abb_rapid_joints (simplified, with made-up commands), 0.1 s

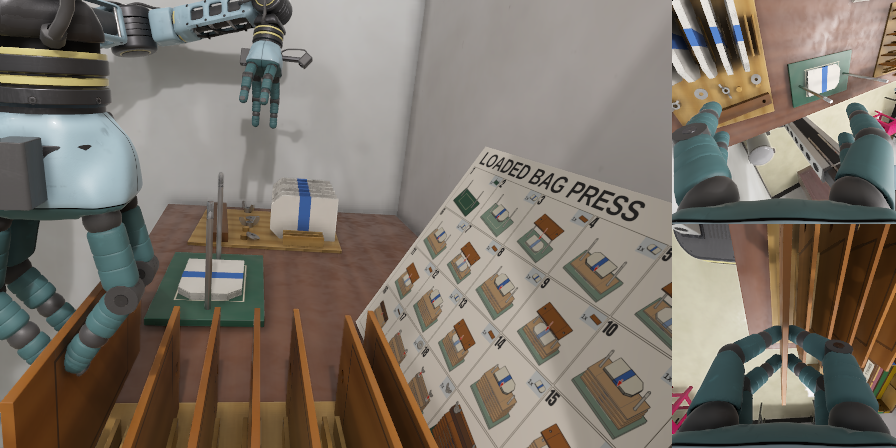R joints 100 86 -103 121 88 -85 30, 394 -359 172, 4 1 -100, 100 8 4, 0, tips 19 -7 130, 19 8 130, -19 7 131, -19 -8 130. L joints 72 75 -58 93 -72 100 -75, 448 358 265, -4 -37 -93, -10 -92 37, 112, tips 19 72 128, 19 -72 128, -19 -72 128, -19 72 128. Torso joints 740. Base. Camera 517 -639 333, 10 96 -27, 99 -7 10
T_ROB_R: MoveAbsJ [99.7,86.2,-102.7,120.5,88.0,-84.9,29.8], v10, fine, tool0;
T_ROB_R: g_MoveTo 0.0;
T_ROB_R: Set_thumb [18.6,-6.7,129.7];
T_ROB_R: Set_index [18.6,7.9,130.4];
T_ROB_R: Set_middle [-18.6,6.9,131.0];
T_ROB_R: Set_ring [-18.6,-7.6,130.2];
T_ROB_L: MoveAbsJ [72.2,75.2,-58.0,93.3,-72.0,99.9,-74.9], v10, fine, tool0;
T_ROB_L: g_MoveTo 111.7;
T_ROB_L: Set_thumb [18.7,71.8,127.9];
T_ROB_L: Set_index [18.6,-71.9,127.7];
T_ROB_L: Set_middle [-18.6,-71.9,127.9];
T_ROB_L: Set_ring [-18.6,71.7,127.8];
Set_torso [740.0];
Set_base [0.0,0.0,0.0];

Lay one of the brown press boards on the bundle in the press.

T_ROB_R: MoveAbsJ [104.7,88.1,-95.8,121.4,95.8,-90.9,24.4], v300, fine, tool0;
T_ROB_R: Set_thumb [18.6,21.2,110.4];
T_ROB_R: Set_index [18.6,-32.8,94.9];
T_ROB_R: Set_middle [-18.6,-34.6,93.1];
T_ROB_R: Set_ring [-18.6,32.6,95.9];
T_ROB_L: MoveAbsJ [72.2,75.1,-58.0,93.4,-72.1,99.9,-74.7], v10, fine, tool0;
T_ROB_L: Set_thumb [18.9,71.5,127.8];
T_ROB_L: Set_index [18.6,-71.9,127.1];
T_ROB_L: Set_middle [-18.6,-71.9,127.3];
T_ROB_L: Set_ring [-18.6,71.4,127.5];
